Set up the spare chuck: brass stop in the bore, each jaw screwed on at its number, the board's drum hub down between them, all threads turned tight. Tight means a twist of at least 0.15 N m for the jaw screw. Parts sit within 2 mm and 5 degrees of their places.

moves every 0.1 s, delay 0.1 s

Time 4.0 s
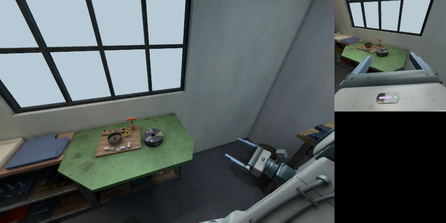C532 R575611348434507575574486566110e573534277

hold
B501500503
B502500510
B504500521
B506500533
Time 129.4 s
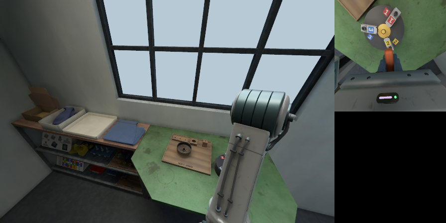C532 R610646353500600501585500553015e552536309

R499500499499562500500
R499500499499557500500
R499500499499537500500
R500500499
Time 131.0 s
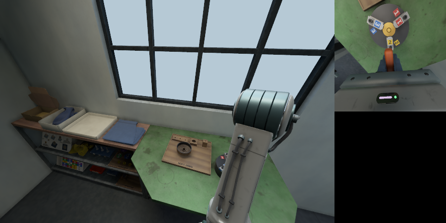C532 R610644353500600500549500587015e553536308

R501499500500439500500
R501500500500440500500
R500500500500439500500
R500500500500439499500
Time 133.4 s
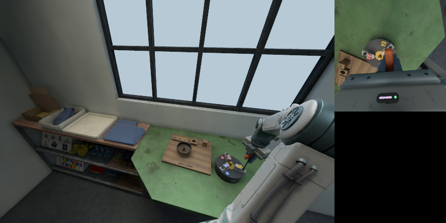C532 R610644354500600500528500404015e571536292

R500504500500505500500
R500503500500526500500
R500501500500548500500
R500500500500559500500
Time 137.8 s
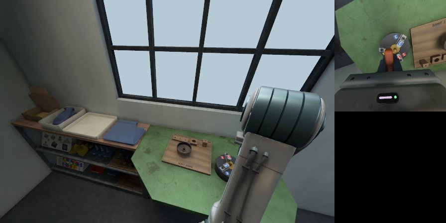C532 R597635355500600500408500540015e550531296

R489499501500441500500
R489499501500442500500
R489498502500442499500
R489498502500442499500
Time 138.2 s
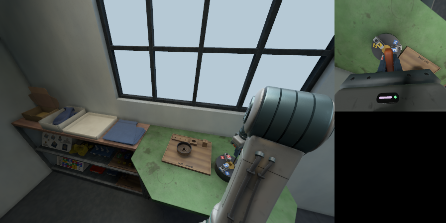C532 R593634355500600500409500458015e550530293

R488499501500441500500
R489499501500441500500
R489499501500442500500
R489499501500442500500
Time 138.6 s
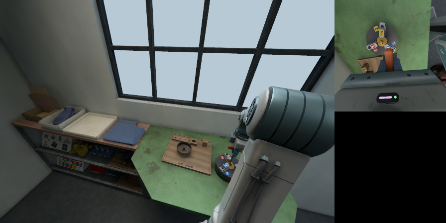C532 R588634356500600500471500404015e550529291

R489499501500442500500
R489501501500442499500
R489504501500444499500
R491509501500453500500
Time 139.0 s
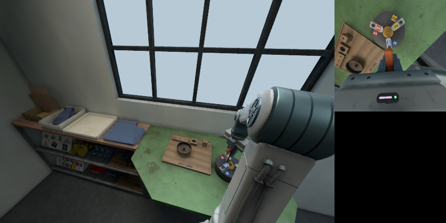C532 R583634356500600500551500414015e549528289

R493512501500464500500
R496513501500479500500
R498510501500490500500
R500507500
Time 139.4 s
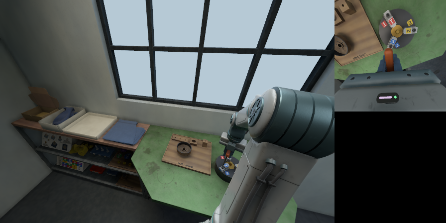C532 R581639357500600500583500444015e551529290

R500505499
hold
R500501500
hold
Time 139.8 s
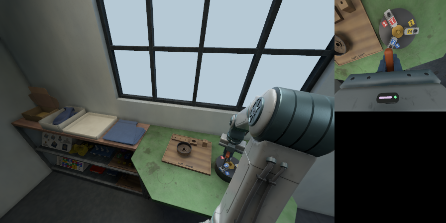C532 R581641356500600500584500445015e552529291

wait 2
R500503500500503500500
R501507499500505500500
R501507499500504500500
R500505500
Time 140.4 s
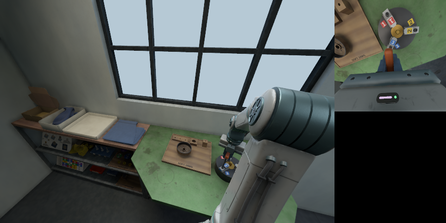C532 R581643356500600500581500441015e552530292

R500504500500501500500
R500504500500502500500
hold
hold
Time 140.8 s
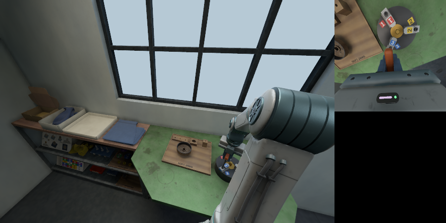C532 R581644356500600500580500439015e553530293

hold
R500500501500524500500
R500500501500549500500
R500500501500561500500
R500500500501562500500
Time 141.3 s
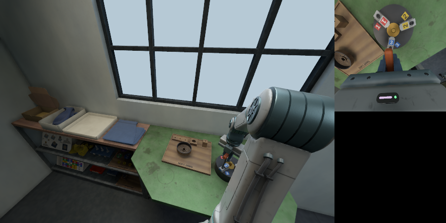C532 R581644356500600500555500417015e552530294

R501500500501562500500
R501500500500562500500
R501500500500562500500
R501500500500561500500
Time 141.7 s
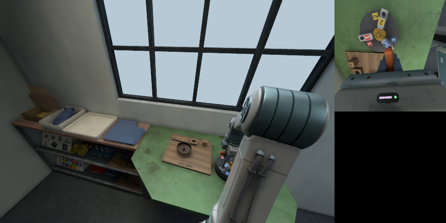C532 R581644356500600500471500404015e549530296

R501500500501561500500
R501500500500562500500
R500500500500562500500
R500500500500562500500
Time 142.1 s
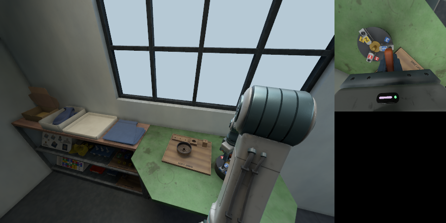C532 R581644356500600500408500462015e547530297

R500500500501562500500
R500500500501562500500
R500500500500561500500
R500500500500561501500
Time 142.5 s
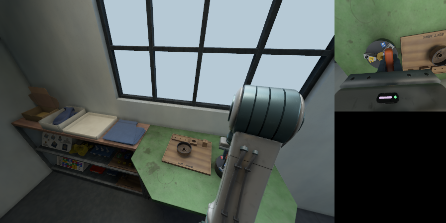C532 R581644356500600500407500538015e544530298

R500500500501562501500
R500500500501562500500e496500502
R500500500500561500500
R500500500500561501500
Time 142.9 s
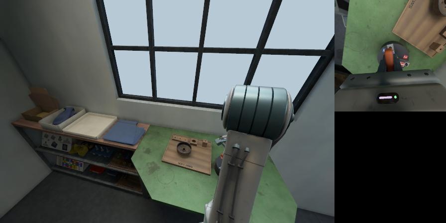C532 R581645356500600500481500598015e542531300

R500500500501562500500
R499500500500562500500
R499500500500562500500
R500500500500558501500
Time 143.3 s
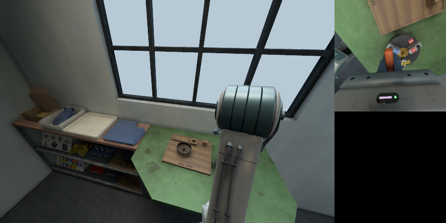C532 R581645356500600500564500577015e539531302

R500500500500537500500
R500500500500515500500
hold
hold
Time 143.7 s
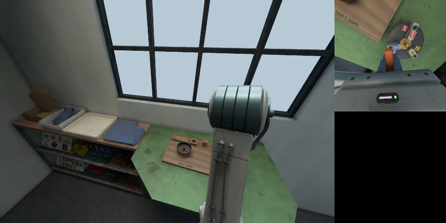C532 R581645356500600500595500532015e536532303

R499496500500496500500
R499493499500488500500
R500494499500470500500
R501498499500451500500
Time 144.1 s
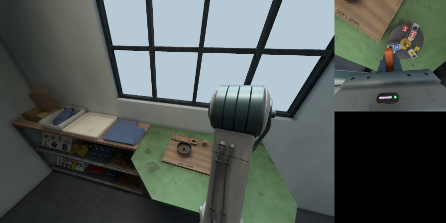C532 R581643356500600500592500539015e536531302

R501500500500441500500
R500500500500439500500
R500499500500440500500
R500499500500439499500
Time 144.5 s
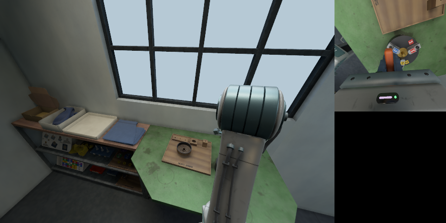C532 R581643356500600500539500592015e539530300

R501500500500439499500
R500500500500439500500
R501500501500439500500
R501500501500439499500
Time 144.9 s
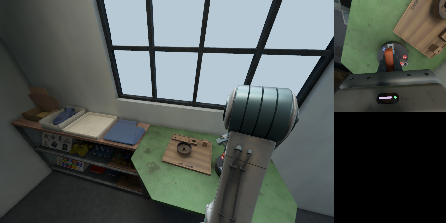C532 R581643356500600500455500589015e542530298

R500500500500439499500
R499500500499439500500
R500500500499439500500
R500500501500439500500
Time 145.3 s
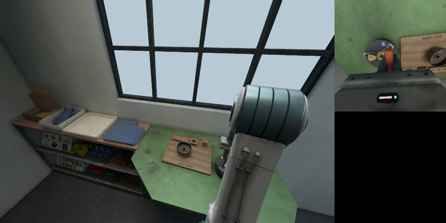C532 R581643356500600500403500523015e545530297

R500500500500439499500
R500499500500439499500
R500499500500439500500
R500500500500439500500
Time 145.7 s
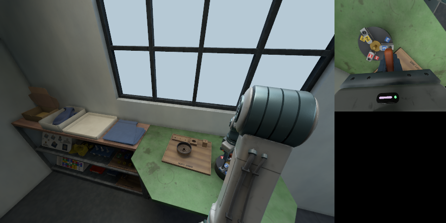C532 R581643356500600500420500440015e547530296

R500500500500439500500
R499500500500439499500
R500500500500439499500
R500500500500439500500
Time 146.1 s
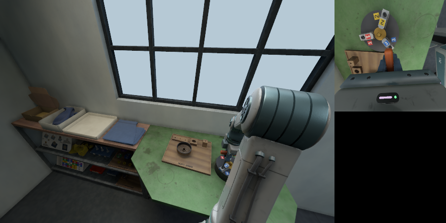C532 R581643356500600500495500400015e549530294

R500500500500439500500
R500500500500443500500
R500501500500463500500
R500502500500485500500
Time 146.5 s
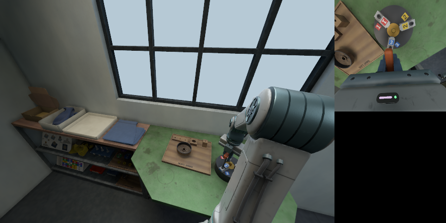C532 R581643356500600500572500430015e552530293

R500504500500498500500
R500504500500506500500
R500503500500526500500
R500501500500548500500
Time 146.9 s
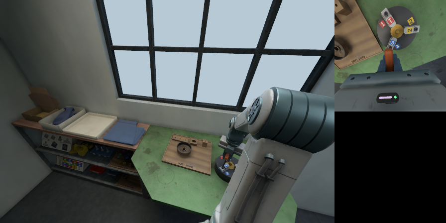C532 R581644356500600500579500438015e553530294

R500500500500559500500
R500500500500561500500
R500500500500561500500
R500500500500562500500
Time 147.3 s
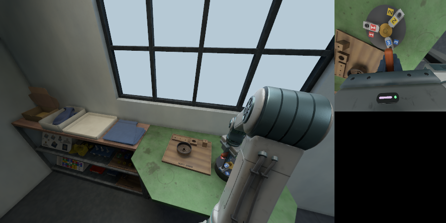C532 R581645356500600500515500401015e550530295

R500500500500562500500
R500500500500562500500
R501500500501561500500
R501500500501561501500
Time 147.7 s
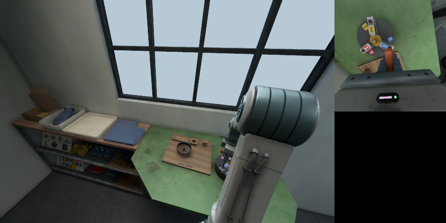C532 R581645356500600500433500426015e548530297

R501500500500562501500
R500500500500562500500
R500500500500562500500
R500500499500562500500
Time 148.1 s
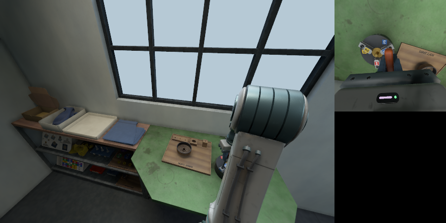C532 R581645356500600500400500505015e545530298

R500500500500562500500
R500500499500561500500
R500500499500561500500
R500500499500562500500
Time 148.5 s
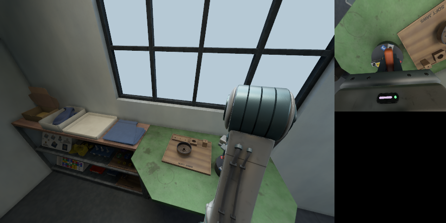C532 R581645356500600500432500573015e542531300

R500500499500562500500
R499500499500562500500
R500500499500562501500
R499500500500562501500
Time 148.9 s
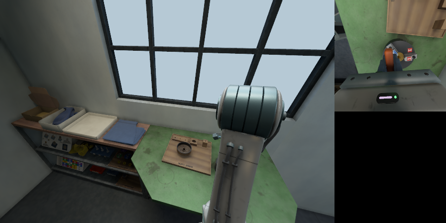C532 R581645356500600501524499597015e539531301

R499500500500561501500
R499500500499557500500
R499500500499537500500
R500500499500515500500
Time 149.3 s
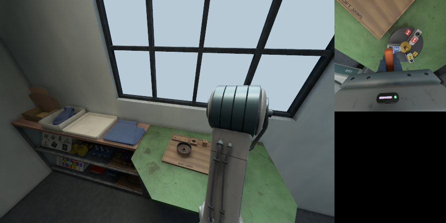C532 R581645356500600500589500545015e535532304

R500500499
hold
hold
R499496500499496500500
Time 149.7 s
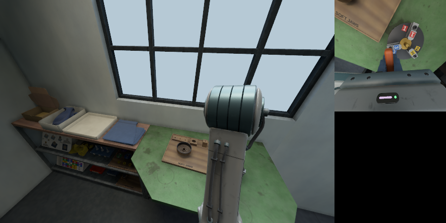C532 R581645356500600501595499532015e534532304

R499493499499489500500
R500494499500470500500
R501497500500451500500
R501500500500442500500
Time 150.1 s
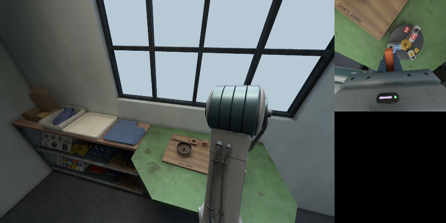C532 R581643356501600500586500550015e535531302

R500500500500440500500
R500500500500439500500
R501499500500439500500
R501500501500439500500
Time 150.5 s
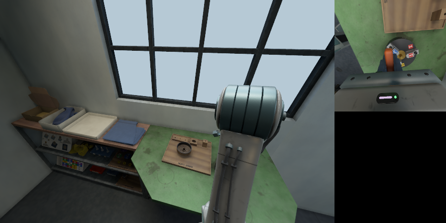C532 R581643356500600500519500598015e539530300

R501500500500439499500
R500500500500439499500
R500500500500439499500
R500500501499439500500
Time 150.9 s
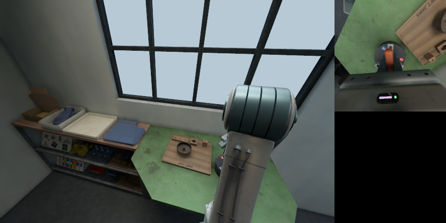C532 R581643356500600500437500578015e542530298

R500500501499439500500
R500500501500439499500
R500499500500439499500
R500499500500439500500
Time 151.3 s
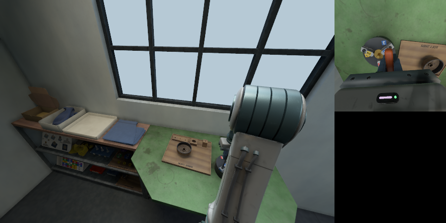C532 R581643356500600500400500501015e545530297

R500500500500439500500
R500500500500439500500
R500500500500439499500
R500500500500439499500
